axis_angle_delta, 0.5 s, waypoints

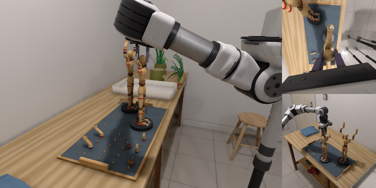R 655 -251 363, -1 -3 -100, -96 -27 1, 32. Base. Camera 395 523 486, 30 -89 -34, -94 -33 1

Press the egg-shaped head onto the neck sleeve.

position: 0.0 0.0 0.1; gripper: 4.3
base: 0.0 0.0 0.0
